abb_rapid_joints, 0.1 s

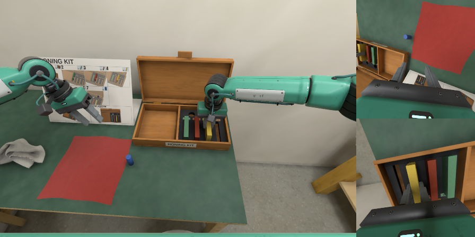R joints 87 32 -104 96 -95 74 -112, 592 -131 867, 0 0 -100, 6 100 0, 20. L joints 83 68 -84 112 -77 77 -141, 517 303 988, -2 -35 -94, 4 94 -35, 52. Torso joints 644. Base. Head 0 48. Camera 134 1 1433, 66 0 -75, 0 -100 0
T_ROB_R: MoveAbsJ [86.5,32.0,-104.1,95.9,-94.8,74.3,-111.6], vmax, fine, tool0;
T_ROB_R: g_MoveTo 19.5;
T_ROB_L: MoveAbsJ [83.0,68.5,-84.4,112.1,-77.0,77.0,-140.8], vmax, fine, tool0;
T_ROB_L: g_MoveTo 51.6;
Set_torso [644.2];
Set_base [0.0,0.0,0.0];
Set_head [0.0,48.5];

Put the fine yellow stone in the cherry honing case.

T_ROB_R: MoveAbsJ [86.1,32.0,-104.3,95.6,-95.1,74.0,-111.7], vmax, fine, tool0;
T_ROB_R: g_MoveTo 9.3;
